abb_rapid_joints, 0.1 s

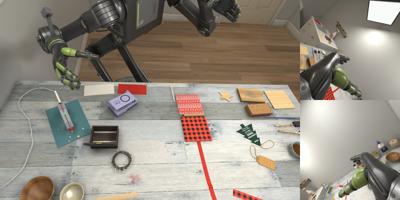R joints -51 35 90 135 83 -41 85, 289 -499 1106, 90 42 -8, 42 -90 4, 96, tips 15 -12 123, 21 106 124, 4 106 125, -13 107 122, -28 104 102. L joints 55 20 -27 137 23 -79 123, 451 23 1187, 40 -92 4, -92 -40 -2, 96, tips 15 12 123, 21 -106 124, 4 -106 125, -13 -107 122, -28 -104 102. Torso joints 320. Camera 702 -711 1524, -36 49 -79, 74 67 8
T_ROB_R: MoveAbsJ [-50.8,35.2,90.4,135.4,82.8,-40.9,85.1], vmax, fine, tool0;
T_ROB_R: g_MoveTo 96.0;
T_ROB_R: Set_thumb [14.9,-12.0,123.1];
T_ROB_R: Set_index [21.1,105.6,124.2];
T_ROB_R: Set_middle [3.9,106.3,125.3];
T_ROB_R: Set_ring [-12.5,106.7,121.6];
T_ROB_R: Set_little [-28.1,104.3,102.2];
T_ROB_L: MoveAbsJ [54.6,20.3,-26.8,137.3,23.0,-79.1,123.5], vmax, fine, tool0;
T_ROB_L: g_MoveTo 96.0;
T_ROB_L: Set_thumb [15.0,12.0,123.1];
T_ROB_L: Set_index [21.1,-105.6,124.2];
T_ROB_L: Set_middle [4.0,-106.2,125.3];
T_ROB_L: Set_ring [-12.6,-106.9,121.5];
T_ROB_L: Set_little [-28.1,-104.4,102.2];
Set_torso [320.0];

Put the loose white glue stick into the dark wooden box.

T_ROB_R: MoveAbsJ [-50.7,34.5,89.5,135.5,82.6,-40.3,84.4], vmax, fine, tool0;
T_ROB_L: MoveAbsJ [53.7,20.5,-27.0,137.5,22.5,-78.4,123.4], vmax, fine, tool0;
Set_torso [342.9];
